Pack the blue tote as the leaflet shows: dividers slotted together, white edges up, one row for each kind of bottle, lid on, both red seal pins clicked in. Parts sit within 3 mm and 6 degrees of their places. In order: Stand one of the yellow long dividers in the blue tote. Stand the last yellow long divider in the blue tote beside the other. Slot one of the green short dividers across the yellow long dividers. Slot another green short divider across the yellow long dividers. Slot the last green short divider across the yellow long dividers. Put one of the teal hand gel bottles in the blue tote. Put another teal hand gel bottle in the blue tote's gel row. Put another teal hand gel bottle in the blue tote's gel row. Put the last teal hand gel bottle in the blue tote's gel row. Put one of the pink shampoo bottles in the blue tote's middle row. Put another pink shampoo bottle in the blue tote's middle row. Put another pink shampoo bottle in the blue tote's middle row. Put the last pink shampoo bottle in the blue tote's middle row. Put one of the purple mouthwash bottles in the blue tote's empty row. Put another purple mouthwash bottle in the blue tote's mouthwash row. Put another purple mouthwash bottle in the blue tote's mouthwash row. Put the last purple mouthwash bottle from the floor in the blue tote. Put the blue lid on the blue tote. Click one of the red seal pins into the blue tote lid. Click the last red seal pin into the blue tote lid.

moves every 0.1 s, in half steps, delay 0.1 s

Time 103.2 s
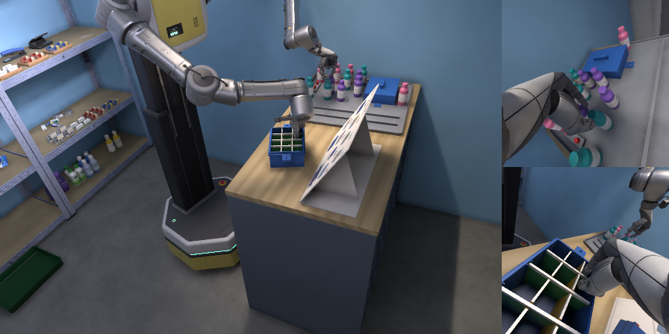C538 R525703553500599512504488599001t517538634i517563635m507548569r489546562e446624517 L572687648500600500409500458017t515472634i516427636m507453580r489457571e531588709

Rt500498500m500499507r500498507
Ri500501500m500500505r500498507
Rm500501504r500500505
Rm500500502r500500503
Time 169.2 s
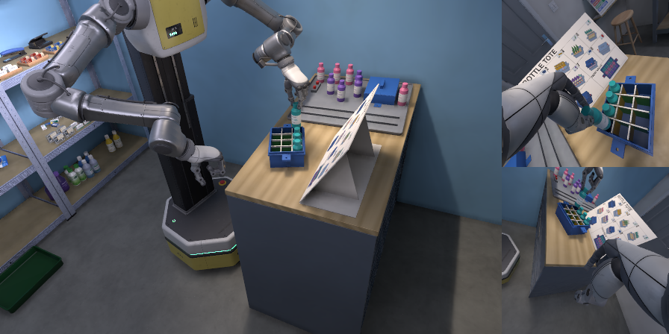C538 R450679468500600500588500548031t513518634i516583635m507547580r489544571e350597473 L526672558500600500437500577008t516466634i518434636m507451567r489453560e528636664

Lt507475491
L501498503t507475491
L501498505t508475491
Lt508475491
Lt508475491
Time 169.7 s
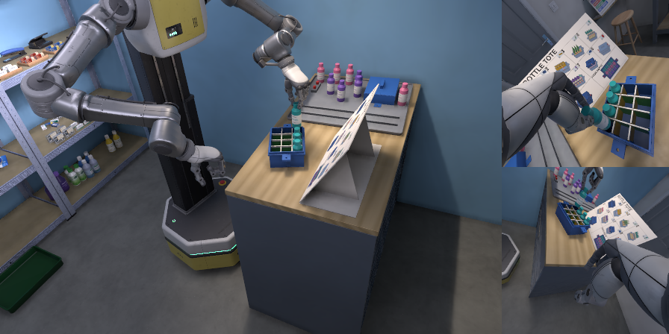C538 R450679468500600500588500548031t513518634i516583635m507547580r489544571e350597473 L526672558500600500437500577008t516466634i518434636m507451567r489453560e528635664

Lt508475491
Lt508475491
L499502502t508475491
L501512503498500499500t508475491
L501518503t508475491
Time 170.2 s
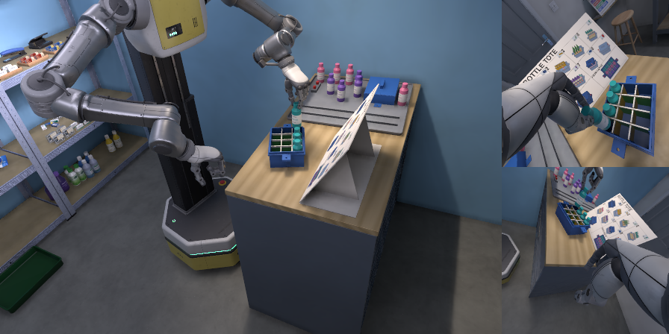C538 R450679468500600500588500548031t513518634i516583635m507547580r489544571e350597473 L526672558500600500437500577008t516466634i518434636m507451567r489453560e527636664

L501520503498500499500t508475491
L499522502t508475491e495504504
L499524502498500499500t508475491e495504504
L501530503t508476491
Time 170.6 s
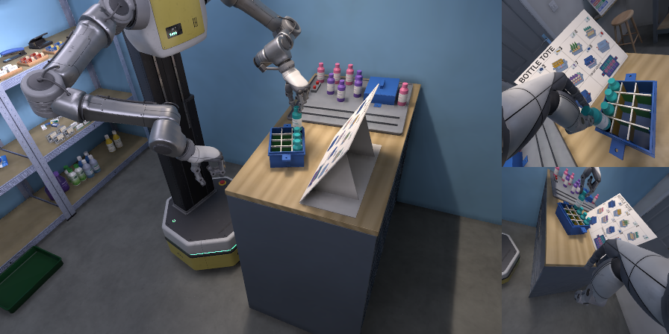C538 R450679468500600500588500548031t513518634i516583635m507547580r489544571e350597473 L526677558500600499437501577008t516466634i518434636m507451567r489453560e526637665

L498540503t508476491
L500546504t508475491
L500550504t508476491
L499544502t508476491
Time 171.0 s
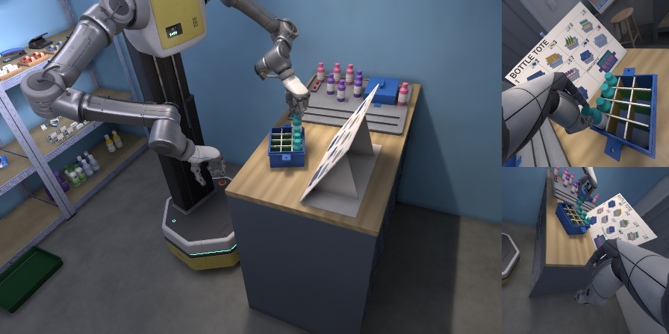C538 R450679468500600500588500548031t513518634i516583635m507547580r489544571e350597473 L526687558501600499437501577008t516466634i517434636m507451567r489453560e522641667

L499534502t508476491
L500522504t508476491
L498510503t508476491
Lt504487497i501513496
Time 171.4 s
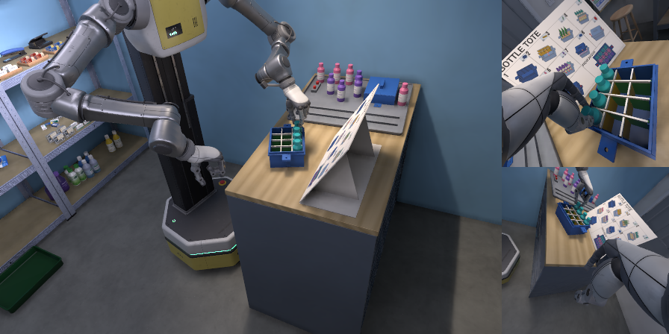C538 R450679468500600500588500548031t513518634i516583635m507547580r489544571e350597473 L526694558501600499437501577008t516466634i517434636m507451567r489453560e520643667

Lt500501500i500501500
L501496503i500499500
hold
Lt500500499i500499500
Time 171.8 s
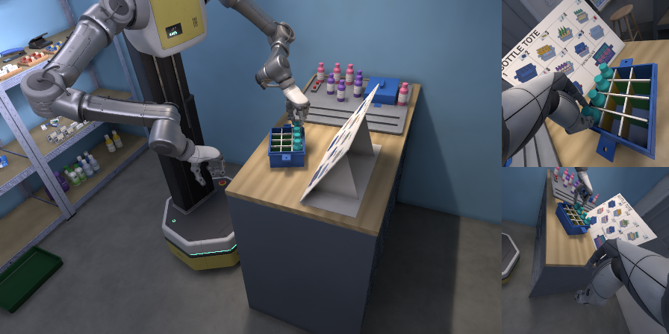C538 R450679468500600500588500548031t513518634i516583635m507547580r489544571e350597473 L526694558501600498437502577011t515468634i517432636m507451567r489453560e520643667

hold
Lt499504500i500496500m500500501r500500501
Lt499506500i500494499m500500502r500502505
Lt499505501i499495499m500502508
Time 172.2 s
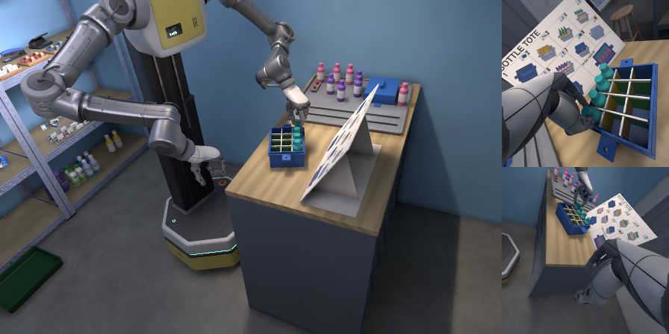C538 R450679468500600500588500548031t513518634i516583635m507547580r489544571e350597473 L526693558501600498437502577014t515470633i517429636m507451568r489453560e520643667

Lt500502501m500503509r500501506
L501486503500498500500t500499501i499500500m500502508r500501506
L505462503500494500500m500501504r500501506e516488493
L527450509500490500500m500500502e525478496
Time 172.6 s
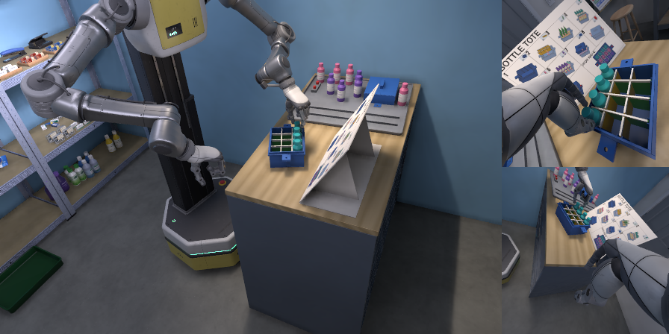C538 R450679468500600500588500548031t513518634i516583635m507547580r489544571e350597473 L527691558501600499436502576018t515473634i516425635m507454577r489456568e521642667

L559452518500486500500m500499502e529470505
L584464523499484502500e528466511
L600480527500484500500e527466513
L603490529500484500500m500499501
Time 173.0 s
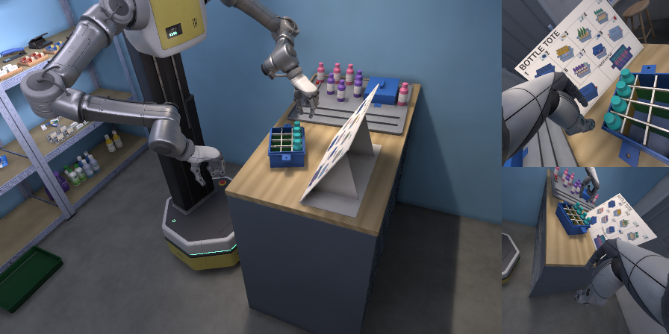C538 R450679468500600500588500548031t513518634i516583635m507547580r489544571e350597473 L540683561500600498428501569017t515473635i516426636m507454579r489456571e527635670

L603494529500484500500
L604492532500484500500
L602492535501484498500
L601492537501484498500e519470506
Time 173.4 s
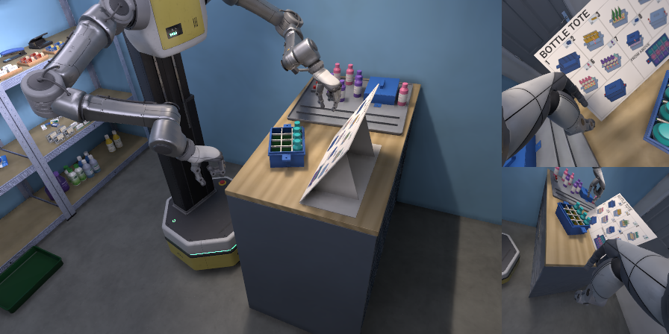C538 R450679468500600500588500548031t513518634i516583635m507547580r489544571e350597473 L563682567500600499420500560018t515473635i516426636m507453580r489456571e531629672

L600492539500484500500
L598492542498484499500
L599492545499484497500
L597492549501484498500
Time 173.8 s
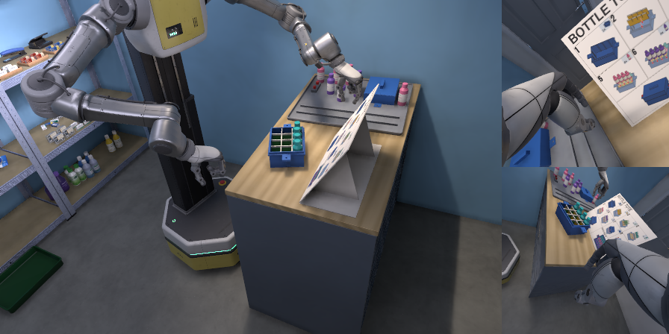C538 R450679468500600500588500548031t513518634i516583635m507547580r489544571e350597473 L585681576500600499414500551018t515473635i516426636m507453580r489456571e534624674

L596492550501484498500
L593492551501484498500e516476493
L592492553499484497500
L590492556498486499500
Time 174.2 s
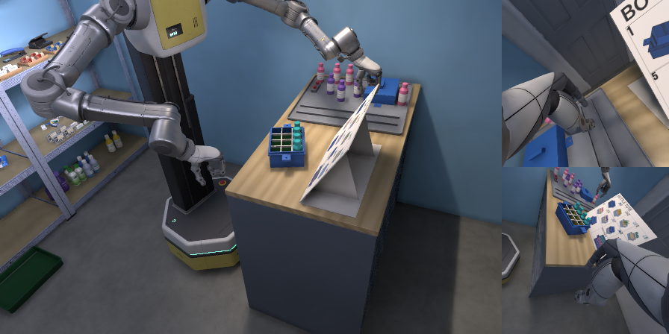C538 R450679468500600500588500548031t513518634i516583635m507547580r489544571e350597473 L606679586500600500408500540018t515473635i516426636m507453580r489456571e537619673

L590492561500486500500
L589492562501484498500
L586492563501484498500
L583492564501484498500
